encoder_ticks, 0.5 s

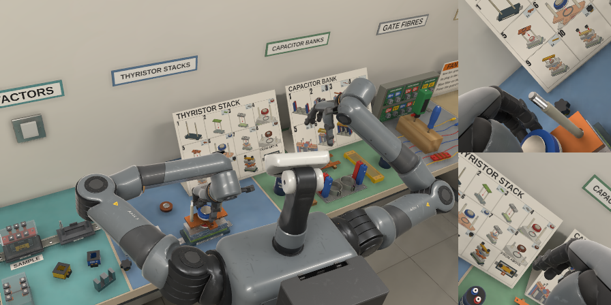R joints 11 84 29 129 86 -96 39, 460 -352 320, 0 0 -100, 100 0 0, 96, tips 17 -13 122, 29 106 123, 6 107 125, -18 107 121. L joints 87 52 -75 122 -121 92 -85, 446 25 103, -1 6 -100, -99 -13 0, 46, tips 17 -14 124, 26 -78 125, 6 -77 125, -14 -42 56. Torso joints 620. Base. Camera -465 414 1126, 70 -35 -62, -39 -92 7
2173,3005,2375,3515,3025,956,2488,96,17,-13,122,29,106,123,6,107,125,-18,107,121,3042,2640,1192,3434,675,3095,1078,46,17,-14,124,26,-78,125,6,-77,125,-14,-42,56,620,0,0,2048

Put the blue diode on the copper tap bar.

2172,3005,2376,3515,3025,956,2488,96,17,-13,122,29,106,124,6,107,125,-18,107,121,3046,2642,1196,3435,681,3098,1075,50,17,-13,124,26,-79,125,6,-78,125,-13,-42,56,620,0,0,2048
